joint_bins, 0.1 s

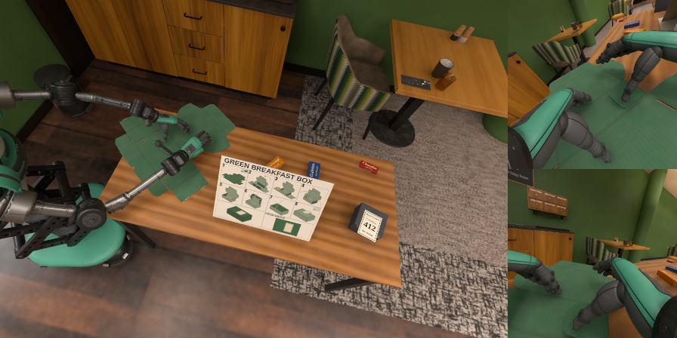R joints 54 22 -23 64 71 -33 -8, 759 -147 49, 35 60 -72, 89 3 46, 96, tips 18 -11 123, 21 106 124, 4 107 125, -13 107 121, -28 104 102. L joints 77 9 -66 62 39 -54 54, 697 -60 17, 5 -31 -95, -100 6 -7, 96, tips 15 13 123, 21 -106 124, 4 -106 126, -13 -107 122, -28 -104 102. Torso joints 169. Base. Camera 566 -849 1065, 31 38 -87, 86 -51 9

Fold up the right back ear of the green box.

128 128 128 128 128 128 128 255 127 128 128 128 128 128 128 128 128 128 128 128 128 128 128 128 128 128 128 128 128 128 255 128 128 128 128 128 128 128 128 128 128 128 128 128 128 128 128 128 128 128
